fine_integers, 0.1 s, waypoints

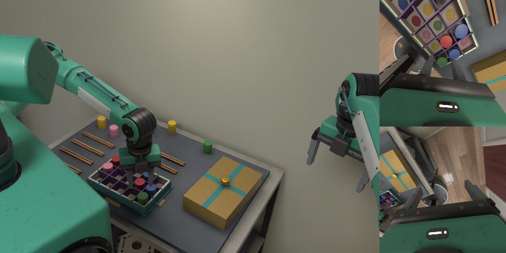R 646 -303 315, 0 0 -100, 0 -100 0, 110. L 443 141 101, 0 0 -100, 85 -53 0, 46. Base. Camera -39 -472 858, 61 55 -58, 70 -72 5
64646,-30313,31511,-31409,6,32,11000,44284,14150,10066,-27450,-15206,18,4615,0,0,0

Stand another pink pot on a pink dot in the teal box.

64650,-30179,31518,-31427,3,18,11000,47363,20613,10340,-27417,-15220,-9,4615,17,-10,-3
